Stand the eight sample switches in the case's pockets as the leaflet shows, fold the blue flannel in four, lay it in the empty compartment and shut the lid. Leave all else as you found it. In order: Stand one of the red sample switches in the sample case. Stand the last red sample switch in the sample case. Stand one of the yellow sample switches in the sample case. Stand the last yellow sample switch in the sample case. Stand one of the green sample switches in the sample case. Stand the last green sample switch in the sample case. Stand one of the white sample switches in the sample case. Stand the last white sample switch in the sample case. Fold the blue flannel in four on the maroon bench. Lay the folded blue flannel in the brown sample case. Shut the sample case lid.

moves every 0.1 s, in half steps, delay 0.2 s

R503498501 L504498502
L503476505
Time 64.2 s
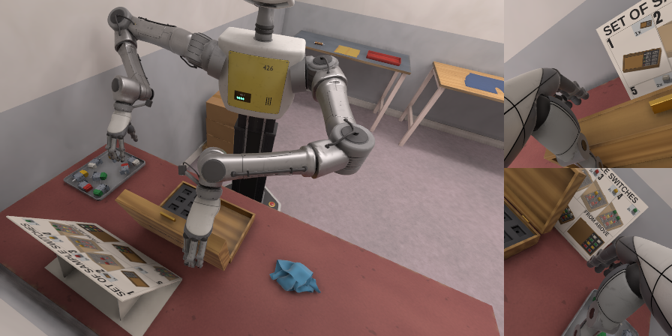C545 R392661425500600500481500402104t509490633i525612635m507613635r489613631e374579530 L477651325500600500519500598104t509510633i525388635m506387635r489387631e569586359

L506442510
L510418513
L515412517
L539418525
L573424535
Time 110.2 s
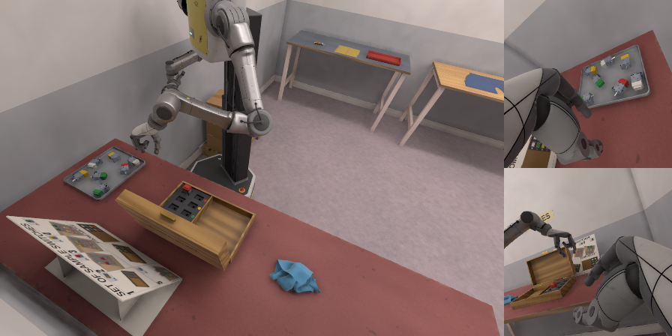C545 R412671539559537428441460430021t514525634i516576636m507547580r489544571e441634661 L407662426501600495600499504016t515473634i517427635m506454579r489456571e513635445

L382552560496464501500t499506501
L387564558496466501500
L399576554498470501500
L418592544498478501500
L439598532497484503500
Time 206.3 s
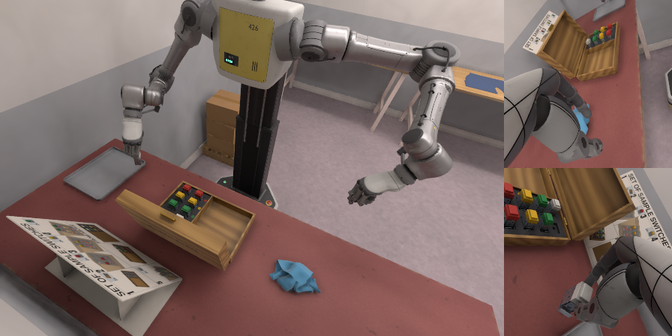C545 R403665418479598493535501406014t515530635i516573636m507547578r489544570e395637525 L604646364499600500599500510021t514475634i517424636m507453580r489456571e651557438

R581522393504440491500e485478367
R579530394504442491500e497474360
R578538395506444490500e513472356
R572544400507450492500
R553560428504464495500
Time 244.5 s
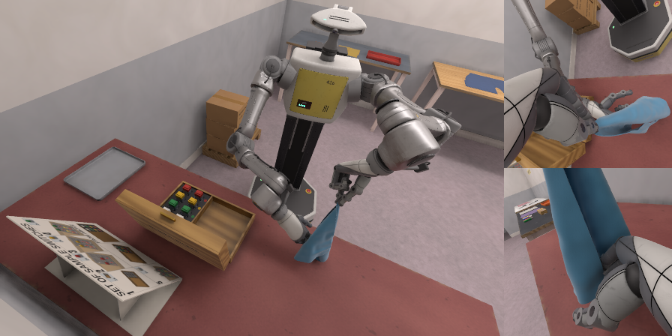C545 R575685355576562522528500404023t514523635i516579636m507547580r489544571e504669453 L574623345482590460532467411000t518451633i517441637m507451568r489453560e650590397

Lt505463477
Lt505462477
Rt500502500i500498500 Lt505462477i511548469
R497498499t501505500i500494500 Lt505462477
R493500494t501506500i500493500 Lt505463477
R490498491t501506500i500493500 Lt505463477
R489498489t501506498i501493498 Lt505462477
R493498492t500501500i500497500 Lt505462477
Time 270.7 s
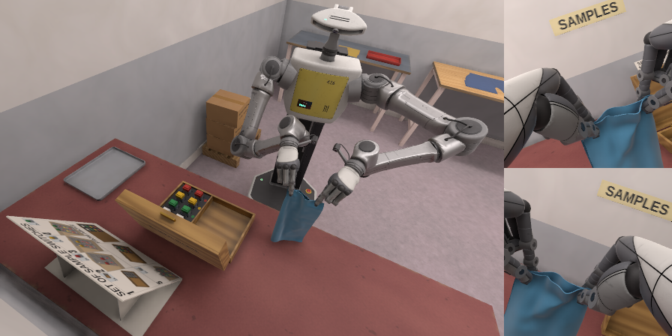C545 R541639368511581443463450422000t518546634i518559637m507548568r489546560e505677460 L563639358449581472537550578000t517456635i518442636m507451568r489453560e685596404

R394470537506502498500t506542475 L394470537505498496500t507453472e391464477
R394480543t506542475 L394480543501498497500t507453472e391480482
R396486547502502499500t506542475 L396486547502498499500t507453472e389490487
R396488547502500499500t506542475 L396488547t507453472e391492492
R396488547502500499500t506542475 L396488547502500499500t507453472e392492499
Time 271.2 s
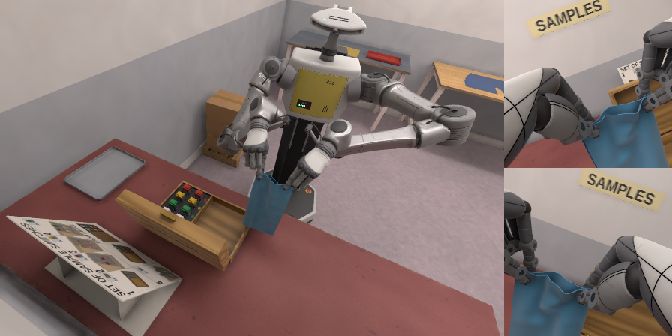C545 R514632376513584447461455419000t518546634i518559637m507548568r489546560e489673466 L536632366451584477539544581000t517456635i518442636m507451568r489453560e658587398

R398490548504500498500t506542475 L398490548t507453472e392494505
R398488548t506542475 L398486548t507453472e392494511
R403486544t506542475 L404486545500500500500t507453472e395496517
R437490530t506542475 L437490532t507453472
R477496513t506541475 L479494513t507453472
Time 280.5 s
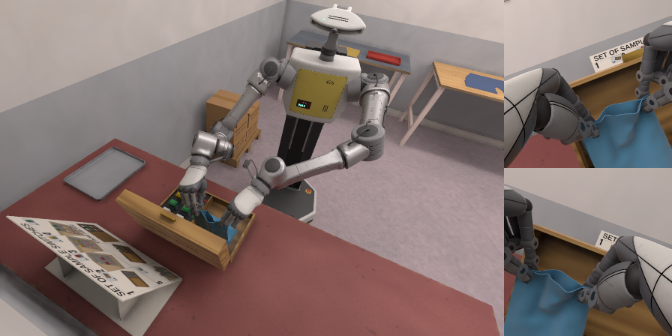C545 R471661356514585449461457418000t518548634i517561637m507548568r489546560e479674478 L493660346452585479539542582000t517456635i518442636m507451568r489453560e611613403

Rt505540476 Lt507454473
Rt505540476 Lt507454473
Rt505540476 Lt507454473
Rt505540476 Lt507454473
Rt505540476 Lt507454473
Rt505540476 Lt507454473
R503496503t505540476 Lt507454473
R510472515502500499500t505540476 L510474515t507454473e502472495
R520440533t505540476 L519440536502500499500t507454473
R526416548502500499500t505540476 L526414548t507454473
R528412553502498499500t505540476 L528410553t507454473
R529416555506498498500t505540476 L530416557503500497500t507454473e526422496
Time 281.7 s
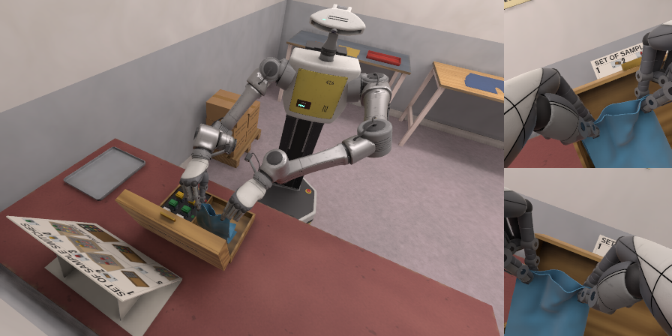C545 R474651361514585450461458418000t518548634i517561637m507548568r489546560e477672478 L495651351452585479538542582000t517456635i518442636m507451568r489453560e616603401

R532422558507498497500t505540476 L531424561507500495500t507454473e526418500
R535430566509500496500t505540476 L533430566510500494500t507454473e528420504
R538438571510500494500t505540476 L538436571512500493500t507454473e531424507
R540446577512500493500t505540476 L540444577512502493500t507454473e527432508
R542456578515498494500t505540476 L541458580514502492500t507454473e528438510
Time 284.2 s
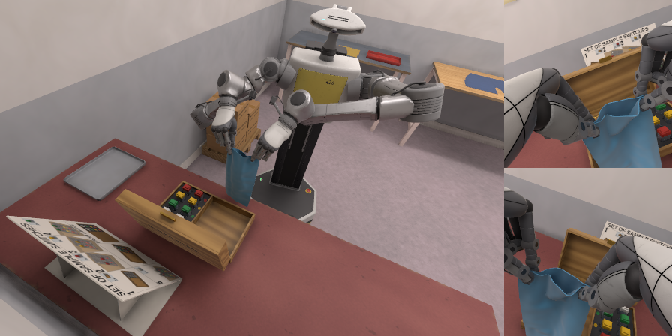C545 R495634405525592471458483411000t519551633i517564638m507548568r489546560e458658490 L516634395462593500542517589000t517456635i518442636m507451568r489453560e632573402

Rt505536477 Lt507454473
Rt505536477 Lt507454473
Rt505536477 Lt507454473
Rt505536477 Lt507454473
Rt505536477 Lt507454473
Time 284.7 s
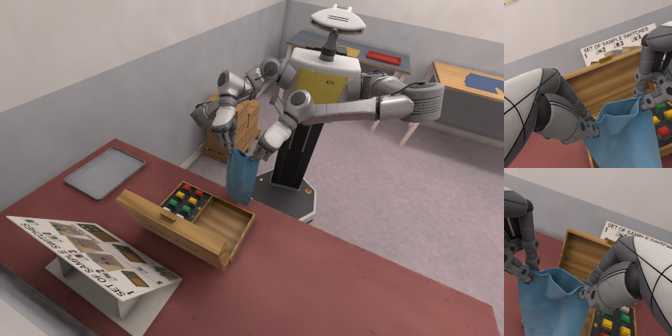C545 R495634405525592471458483411000t519551633i517564638m507548568r489546560e458658490 L516634395462593500542517589000t517456635i518442636m507451568r489453560e632573402

Rt505536477 Lt507454473
Rt505536477 Lt507454473
Rt505536477 Lt507454473
Rt505535478 Lt507454473
Rt505535478 Lt507454473
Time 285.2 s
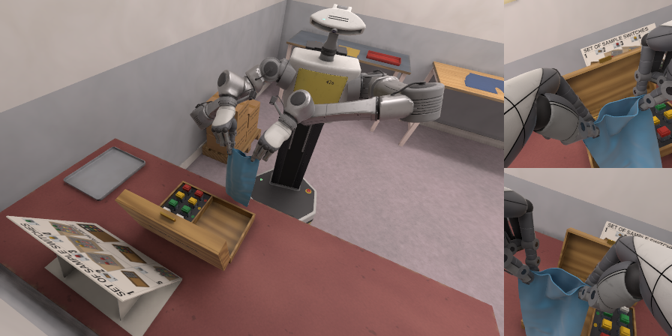C545 R495634405525592471458483411000t519552632i516565638m507548568r489546560e458658490 L516634395462593500542517589000t517456635i518442636m507451568r489453560e632573402

Rt505535478 Lt507454473
Rt505535478 Lt507454473
Rt505536477 Lt507454473
Rt505536477 Lt507454473
Rt505536477 Lt507454473
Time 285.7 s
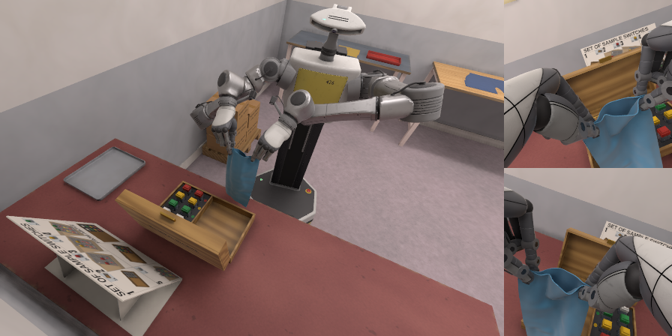C545 R495634405524592471458483411000t519552632i516565638m507548568r489546560e458658490 L516634395462593500542517589000t517456635i518442636m507451568r489453560e632573402

Rt505535478 Lt507454473
Rt505535478 Lt507454473
Rt505535478 Lt507454473
Rt505535478 Lt507454473
Rt505535478 Lt507454473
Rt505535478 Lt507454473
Rt505535478 Lt507454473
Rt505535478 Lt507454473
Rt505536477 Lt507454473
Rt505535477 Lt507454473
Rt505535477 Lt507454473
Rt505535478 Lt507454473
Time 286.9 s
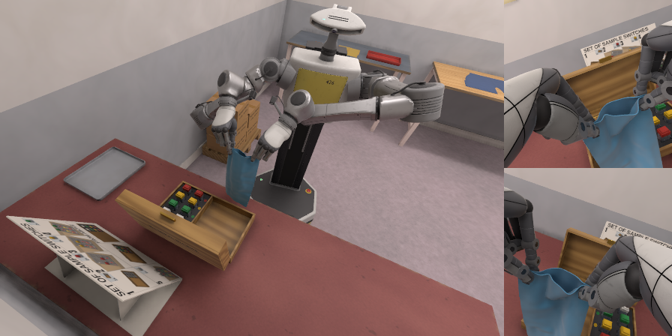C545 R495634405525592471458483411000t519552632i516565638m507548568r489546560e458658490 L516634395462593500542517589000t517456635i518442636m507451568r489453560e632573402

Rt505535478 Lt507454473
Rt505535478 Lt507454473
Rt505535478 Lt507454473
R500502494499500503500t505535478 L499502492498500501500t507454473
R490510476495500504500t505535478 L491510473494500502500t507454473i510546471
R480518463493500505500t505535478 L485518458493502505500t507454473
R478522457491500504500t505535478 L481524454491502506500t507454473
R478526457489502505500t505535478 L481526454491500506500t507454473
R478530457490502506500t505535478 L482530456490500506500t507454473e484540493
R480536456490500506500t505535478 L482536456490500506500t507454473e483544494
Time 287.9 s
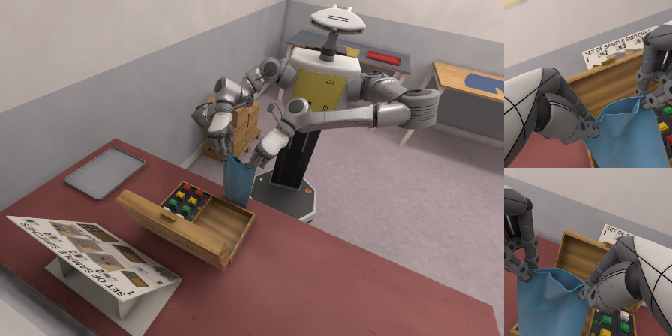C545 R491638396522592466459477412000t519552632i516565638m507548568r489546560e459662491 L512638386460592495542523588000t517456635i518442636m507451568r489453560e630581400

R480540456487500505500t505535478 L480540456490500506500t507454473e480558493
R480546456489500505500t505535478 L481544454490498506500t507454473e480568493
R479548454489500505500t505535478 L479546454490500506500t507454473e479568496
R477546455489500505500t505535478 L480546456490500506500t507454473e482562499
R480544456489502505500t505535478 L480544456491500506500t507454473e478560500
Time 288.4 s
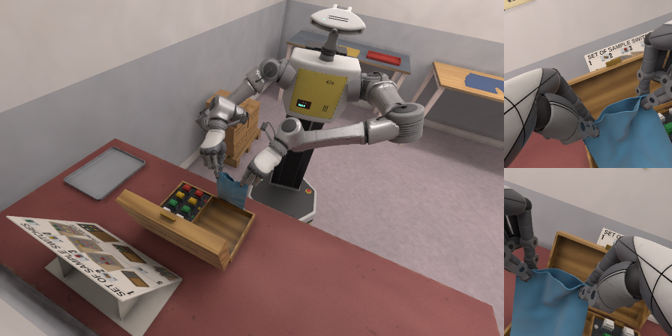C545 R484649384518589459460468414000t519552632i516565638m507548568r489546560e464668493 L506648374457589487541532586000t517456635i518442636m507451568r489453560e626594399

R480542456491502504500t505535478 L480542456491500506500t507454473e477560503
R480540456491500506500t505535478 L480538456491500506500t507454473e474556506
R480542456493500505500t505535478 L481542458493500505500t507454473
R480530456493500503500t505535478 L479532454495500504500t507454473
R482526460t505535478 L483528457t507454473
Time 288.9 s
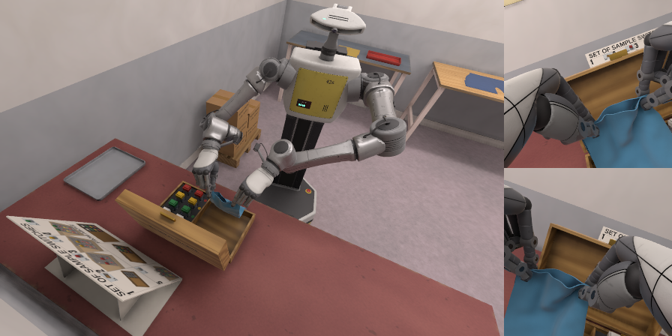C545 R478661372515587452461461417000t519552632i516565638m507548568r489546560e469673491 L500660361454587481540539583000t517456635i518442636m507451568r489453560e620607400

R483520464t505535478 L485520463497498503500t507454473
R489512472t505535478 L489512472t507454473
R497506486498502501500t505535478 L495504487t507454473
Rt505535478 Lt507454473
Rt505535478 Lt507454473
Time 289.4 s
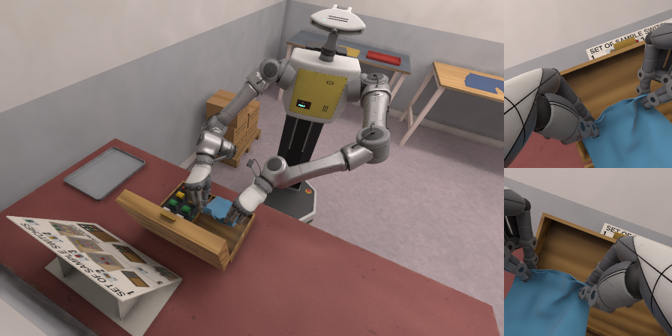C545 R474667362514586450461459417000t519552632i516565638m507548568r489546560e471674487 L496666351452585479539542582000t517456635i518442636m507451568r489453560e615615402

Rt505535478 Lt507454473
Rt505535478 Lt507454473
Rt505535478 Lt507454473
Rt505535478 Lt507454473
Rt505535478 Lt507454473
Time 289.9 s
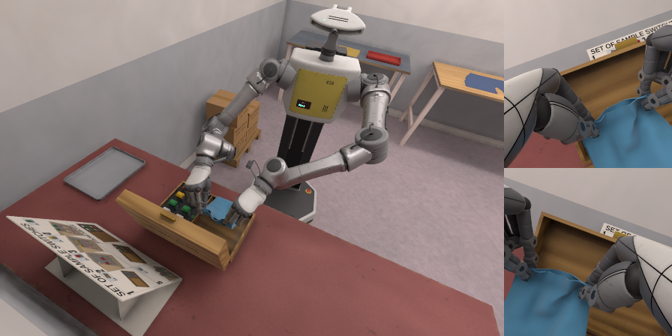C545 R474667362514585450461458418000t519552632i516565638m507548568r489546560e471674487 L496666351452585479539542582000t517456635i518442636m507451568r489453560e615615402

Rt505535478 Lt507454473
Rt505535478 Lt507454473
Rt505535478 Lt507454473
Rt505535478 Lt507454473
Rt505535478 Lt507454473
Rt505535478 Lt507454473
Rt505535478 Lt507454473
Rt505535478 Lt507454473
Rt505535478 Lt507454473
Rt505535478 Lt507454473
Rt505535478 Lt507454473
Rt505535478 Lt507454473
Rt505535478 Lt507454473
Rt505535478 Lt507454473
Rt505535478 Lt507454473
Rt505535478 Lt507454473
Rt505535478 Lt507454473
Rt505535478 Lt507454473
Rt505535478 Lt507454473
Rt505535478 Lt507454473
Rt505535478 Lt507454473
Rt505535478 Lt507454473
Rt505535478 Lt507454473
Rt505535478 Lt507454473
Rt505535478 Lt507454473
Rt505535478 Lt507454473
Rt505535478 Lt507454473
Rt505535478 Lt507454473
Rt505535478 Lt507454473
Rt505535478 Lt507454473
Rt505535478 Lt507454473
Rt505535478 Lt507454473
Rt505535478 Lt507454473
Rt505535478 Lt507454473
Rt505535478 Lt507454473
Rt505535478 Lt507454473
Rt505535478 Lt507454473
Rt505535478 Lt507454473
Rt505535478 Lt507454473
Rt505535478 Lt507454473
Rt505535478 Lt507454473
Rt505535478 Lt507454473
Rt505535478 Lt507454473
Rt505535478 Lt507454473
Rt505535478 Lt507454473
R499498498498500501500t505535478 L501500497498500501500t507454473
R493504483491500506500t505535478 L494504485491500504500t507454473e487526510
R488510470484500509500t505535478 L487510473484500509500t507454473e481548516
R486516465479498511500t505535478 L485516467480500510500t507454473e477564522
R486520467478500509500t505535478 L487520468479500511500t507454473e474572526
R489522474480500510500t505535478 L489522474479500511500t507454473
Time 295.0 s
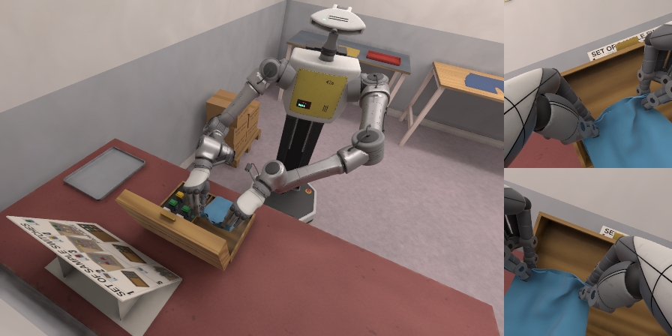C545 R472668357511582444463451421000t519552632i516565638m507548568r489546560e474676486 L494668347449582473537549579000t517455635i518442636m507451568r489453560e612622404

R492520481482500509500t505535478 L494520481483500511500t507454473
R497510493t505535478 L499512492t507454473
Rt505535478 Lt507454473
R503496501t505535478 L503496501498500501500t507454473
R503498501t505535478 Lt507454473
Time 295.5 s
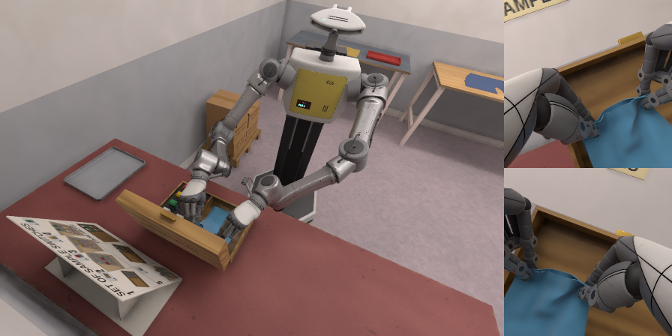C545 R469673351506574433467438428000t519552632i516565638m507548568r489546560e480680486 L491673341444574463534561572000t517455635i518442636m507451568r489453560e608633408

Rt505535478 Lt507454473
Rt505535478 L503496503t507454473
Rt505535478 Lt507454473
Rt505535478 Lt507454473
Rt505535478 Lt507454473
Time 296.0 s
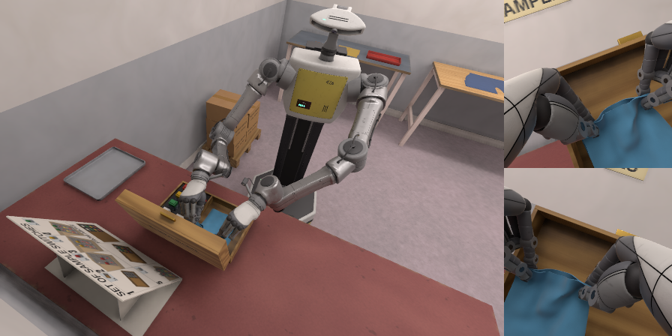C545 R469673351506574433467438429000t519552632i516565638m507548568r489546560e480680486 L491673341444574462534562571000t517455635i518442636m507451568r489453560e608633408

Rt505535478 Lt507454473
Rt505535478 Lt507454473
Rt505535478 Lt506454473
Rt505535478 Lt506454473
Rt505535478 Lt506454473
Rt505535478 Lt506454473
Rt505535478 Lt506454473
Rt505535478 Lt506454473
Rt505535478 Lt506454473
Rt505535478 Lt506454473
Rt505535478 Lt506454473
Rt505535478 Lt506454473
Rt505535478 Lt506454473
Rt505535478 Lt506454473
Rt505535478 Lt506454473
Rt505535478 Lt506454473
Rt505535478 Lt506454473
Rt505535478 Lt506454473
Rt505535478 Lt506454473
Rt505535478 Lt506454473
Rt505535478 Lt506454473
Rt505535478 Lt506454473
Rt505535478 Lt506454473
Rt505535478 Lt506454473
Rt505535478 Lt506454473
Rt505535478 Lt506454473
Rt505535478 Lt506454473
Rt505535478 Lt506454473
Rt505535478 Lt506454473
Rt505535478 Lt506454473
Rt505535478 Lt506454473
Rt505535478 Lt506454473
Rt505535478 Lt506454473
Rt505535478 Lt506454473
Rt505535478 Lt506454473
Rt505535478 Lt506454473
Rt505535478 Lt506454473
Rt505535478 Lt506454473
Rt505535478 Lt506454473
Rt505535478 Lt506454473
Rt505535478 Lt506454473
Rt505535478 Lt506454473
Rt505535478 Lt506454473
Rt505535478 Lt506454473
Rt505535478 Lt506454473
Rt505535478 Lt506454473
R509506518507500495500t505535478 L510504520507500497500t506454473
R518520544521500489500t505535478 L518520544522500491500t506454473
R526532563531500485500t505535478 L526532563531500485500t506454473e521462478
R526538569533500485500t505535478 L527540571532500483500t506454473e517460482
R527540567529500486500t505535478 L528542569528500484500t506454473e512470487
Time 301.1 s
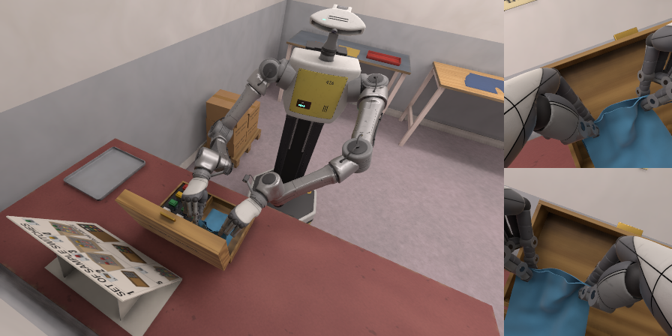C545 R472677359511581442463450422000t519552632i516565638m507548568r489546560e477680491 L493677349448581472536550578000t517455635i518441636m507451568r489453560e612629405

R527544567525500488500t505535478 L527546567524500486500t506454473e510482492
R525548561523500488500t505535478 L525548561521500487500t506454473e507494497
R523550556521498489500t505535478i512446469 L521552558520500490500t506454473e500498500
R518552544519498492500t505534478 L519552546518500491500t506454473e499504503
R514552533517500493500t505534478 L514550533516500491500t506454473
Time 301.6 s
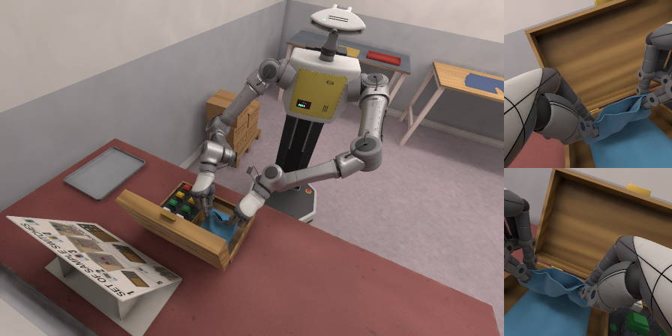C545 R478690376520590461459472413000t519553632i516566638m507548568r489546560e474681501 L500690366457590490540529587000t517455635i518441636m507451568r489453560e616626403

R510552524515500494500t505534478 L510550524516502491500t506454473
R508550520514500492500t505534478 L508550520514502492500t506454473
R506538515511500495500t505534478 L506538515510500494500t506454473
Rt505534478 Lt506454473
Rt505534478 Lt506454473
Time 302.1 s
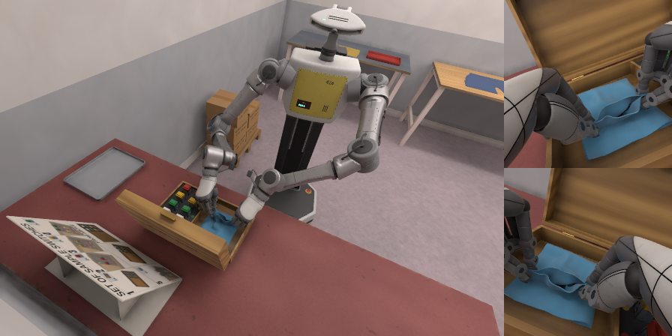C545 R480703383525593473457485411000t519553632i516566638m507548568r489546560e474683505 L502703373463593502542515589000t518455635i517441636m507451568r489453560e615630405

Rt505534478 Lt506454473
Rt505534478 Lt506454473
R501498502t505534478 Lt506454473
Rt505534478 Lt506454473
R501498502t505534478 Lt506454473
R500498500t505534478 L503498501t506454473
Rt505534478 Lt506454473
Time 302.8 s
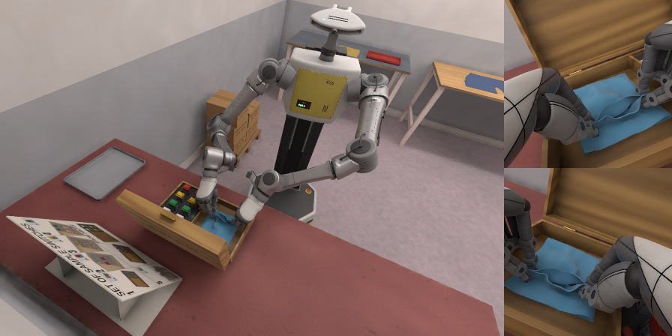C545 R480704383525593473457486411000t519553632i516566638m507548568r489546560e474683505 L502703373463593503542514590000t518455635i517441636m507451568r489453560e615630405

Rt505534478 Lt506454473
Rt505534478 L501498502t506454473
Rt504533479i510452475 Lt506456474i510545472
Rt502521488i508459481m500500502r500499503 Lt504469484i507533483m500501503r500501503
Rt499498499i503484494m500499504r500497507 Lt500493495i502509495m500502508r500501505
Rt497483502i500501498m500499510r500498507 Lt498509499i499493499m500500509r500504508
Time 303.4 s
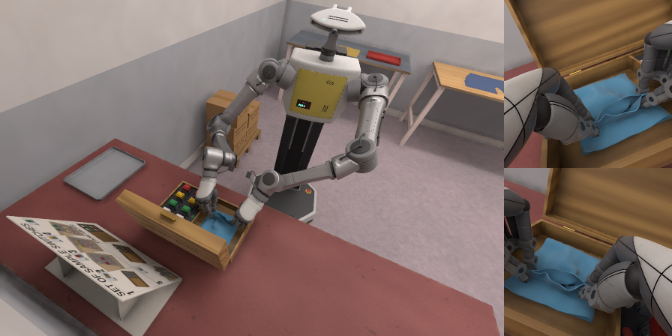C545 R480704383525593473457486411000t519553632i516566638m507548568r489546560e474683505 L501703372463593503542514590000t517455635i517441636m507452568r489453560e614630405

Rt497481502i500503497m500499506r500499506 Lt498511499i499490499m500500507r500503508
Rt497483502i499506499r500500505 Lt498512500i499490500m500499504r500501505
Rt499494501m500500502 Lt499505500i499495500
Rt500501500i500501501 Li500499500m500500502r500500501
R503494503m500500502 L503494503t500498500i500501500
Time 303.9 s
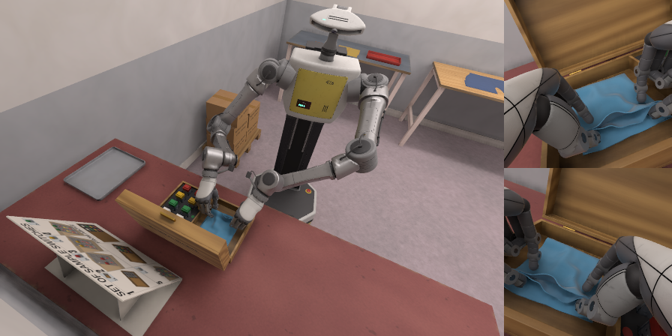C545 R480704383525593473457486411009t515531634i517567635m507547577r489544570e474683505 L501703372463593503542514590009t516467634i517432635m507452579r489457571e614630405

R506478509m500500502 L507478506
R507464512 L509464511e507468491
R508454514 L509456516
R508446514 L508448514
R505416507 L511422511
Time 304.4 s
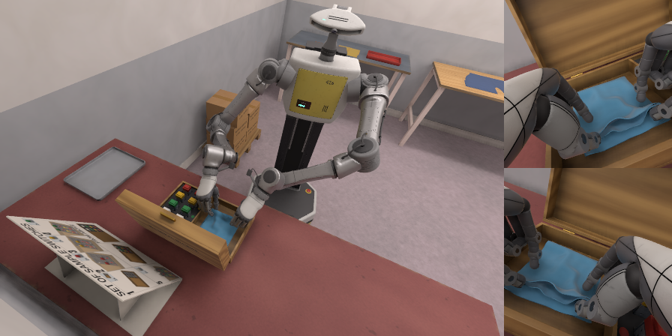C545 R480699384525593473457486411007t516534634i517567636m507547580r489544571e473682505 L502699374463593503542514590008t516466634i517432635m507453580r489457571e616624403

R499386498e458450465 L522398506e525420481
R489368489e452436450 L551402514e549418476
R480370482 L583426523e576434475
R474372474 L606450528e596456476
R468374470e479456459 L615464529e604466484
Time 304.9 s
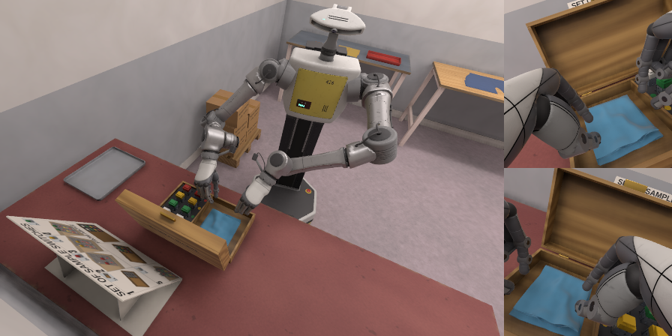C545 R479674384525593473457485411007t516534634i517567636m507547580r489544571e464670497 L510678377463593502542515590007t516466634i517432635m507453580r489457571e628608398

R466374469e472420436 L618470530e606470489
R464378465504498500500 L617474532e606470496
R458382450511500506500 L617474532e609474503
R458398433520500511500 L619472532e612472511
R460424413536500520500 L619474532e613472517
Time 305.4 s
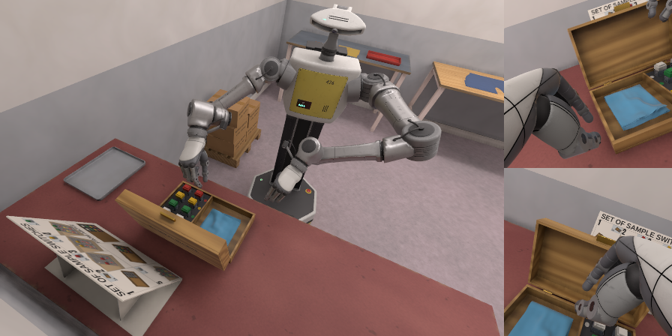C545 R470642375525594475458487410007t516534634i517567636m507547580r489544571e457648479 L538669385463593502542515590007t516466634i517432635m507453580r489457571e656600396

R459446400545500525500 L618470530e609470525
R461472397540502525500 L618472530e615474533
R460494402527502519500e587388389 L609476529e606476539
R461512414514502514500e588414413 L567486520e564482526
R463522431 L523494510
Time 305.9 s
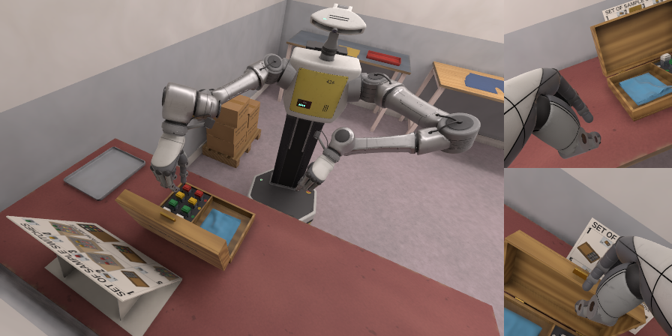C545 R458629352510599507459510410007t516534634i517567636m507547580r489544571e471614448 L568662393463593502542515590007t516466634i517432635m507453580r489457571e685594404

R475522459
R489512483
hold
hold
hold
